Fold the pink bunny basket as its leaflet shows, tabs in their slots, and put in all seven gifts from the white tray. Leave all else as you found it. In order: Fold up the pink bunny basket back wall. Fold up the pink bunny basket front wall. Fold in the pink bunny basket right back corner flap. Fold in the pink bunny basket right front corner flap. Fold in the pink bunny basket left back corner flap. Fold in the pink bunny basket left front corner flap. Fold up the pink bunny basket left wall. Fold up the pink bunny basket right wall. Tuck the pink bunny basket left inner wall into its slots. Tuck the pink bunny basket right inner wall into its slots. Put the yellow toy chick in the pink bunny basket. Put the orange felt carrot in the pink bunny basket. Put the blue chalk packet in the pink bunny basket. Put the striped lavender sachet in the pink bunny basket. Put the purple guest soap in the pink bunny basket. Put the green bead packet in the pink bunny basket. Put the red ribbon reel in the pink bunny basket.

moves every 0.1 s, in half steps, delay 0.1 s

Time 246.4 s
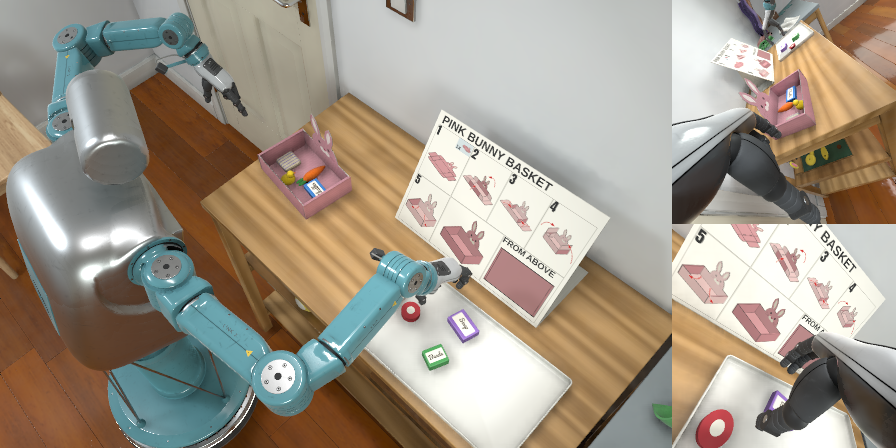C556 R534796401501600501588499548070t515504624i521589625m504589626e458754341 L406787541499600500413499549072t515512623i516394623m507456575e317752563

R556510440
R521502478
hold
hold
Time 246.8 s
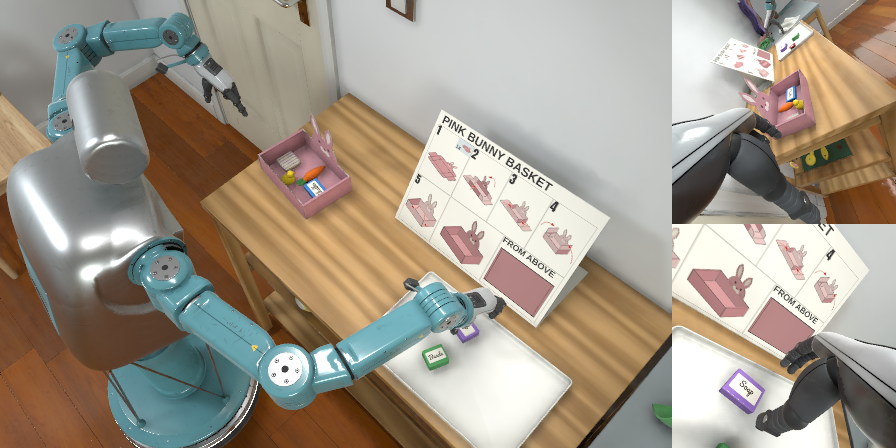C556 R547798387501600501588499547070t515504624i521589625m504589626e461754343 L406787541499600500413499549072t515512623i516394623m507456575e317752563

hold
hold
hold
hold
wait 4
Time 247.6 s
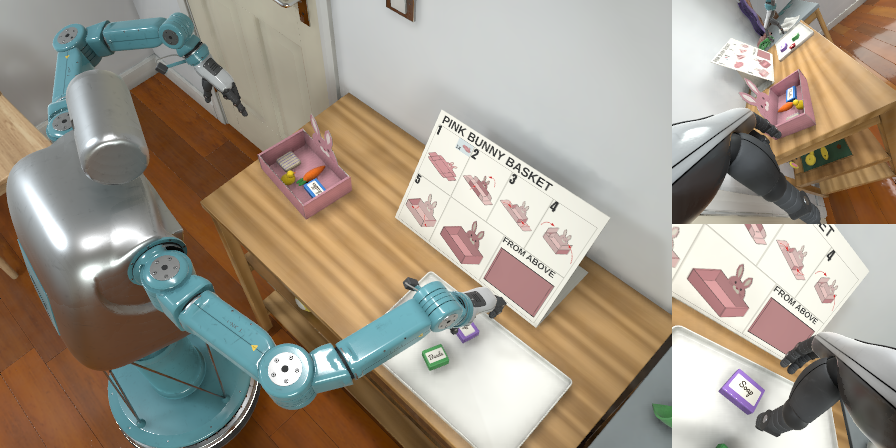C556 R547798387501600501588499547070t515504624i521589625m504589626e461754343 L406787541499600500413499549072t515512623i516394623m507456575e317752563

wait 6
R490526520t500505500i500496500m500496499
R482550536501502498500i500495500m500495499
R485558528t500505500i500495500m500495500
R493552512t500505500i500495500m500495500
